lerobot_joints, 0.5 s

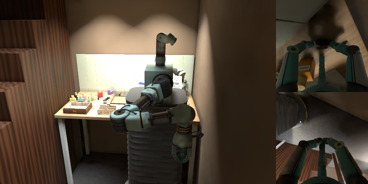R joints 106 125 -98 133 -136 123 -114, 143 -519 169, 0 0 -100, -16 -99 0, 0, tips 0 -6 146, 5 6 147, -8 5 147. L joints 105 103 -131 79 -110 67 -47, 228 724 23, 8 9 -99, 99 -14 7, 50, tips 0 33 147, 29 -17 147, -29 -17 147. Torso joints 411. Base. Camera 52 -1367 810, -12 93 -34, 99 13 -1
{"right_j1.pos": 105.5, "right_j2.pos": 124.5, "right_j3.pos": -98.5, "right_j4.pos": 133.5, "right_j5.pos": -135.9, "right_j6.pos": 122.7, "right_j7.pos": -114.0, "right_grip.pos": 0, "right_thumb_x.pos": 0.0, "right_thumb_y.pos": -6.1, "right_thumb_z.pos": 146.1, "right_index_x.pos": 5.3, "right_index_y.pos": 5.7, "right_index_z.pos": 147.1, "right_middle_x.pos": -7.7, "right_middle_y.pos": 5.0, "right_middle_z.pos": 146.8, "left_j1.pos": 104.6, "left_j2.pos": 102.5, "left_j3.pos": -131.0, "left_j4.pos": 79.2, "left_j5.pos": -109.9, "left_j6.pos": 66.7, "left_j7.pos": -47.0, "left_grip.pos": 36, "left_thumb_x.pos": 0.0, "left_thumb_y.pos": 32.9, "left_thumb_z.pos": 146.7, "left_index_x.pos": 28.6, "left_index_y.pos": -16.6, "left_index_z.pos": 147.1, "left_middle_x.pos": -29.1, "left_middle_y.pos": -17.1, "left_middle_z.pos": 146.7, "t1.pos": 411.4, "forward.pos": 0.0, "left.pos": 0.0, "turn_left.pos": 0.0}

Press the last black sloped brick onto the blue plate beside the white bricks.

{"right_j1.pos": 105.4, "right_j2.pos": 124.4, "right_j3.pos": -97.9, "right_j4.pos": 133.5, "right_j5.pos": -135.8, "right_j6.pos": 123.1, "right_j7.pos": -114.2, "right_grip.pos": 0, "right_thumb_x.pos": 0.0, "right_thumb_y.pos": -3.3, "right_thumb_z.pos": 144.1, "right_index_x.pos": 0.4, "right_index_y.pos": 2.7, "right_index_z.pos": 145.1, "right_middle_x.pos": -3.2, "right_middle_y.pos": 3.6, "right_middle_z.pos": 144.7, "left_j1.pos": 99.9, "left_j2.pos": 101.7, "left_j3.pos": -128.3, "left_j4.pos": 79.2, "left_j5.pos": -107.7, "left_j6.pos": 64.6, "left_j7.pos": -46.3, "left_grip.pos": 36, "left_thumb_x.pos": 0.0, "left_thumb_y.pos": 33.5, "left_thumb_z.pos": 146.7, "left_index_x.pos": 29.3, "left_index_y.pos": -17.1, "left_index_z.pos": 147.2, "left_middle_x.pos": -29.5, "left_middle_y.pos": -17.6, "left_middle_z.pos": 146.7, "t1.pos": 409.4, "forward.pos": -0.1, "left.pos": 0.0, "turn_left.pos": 0.0}
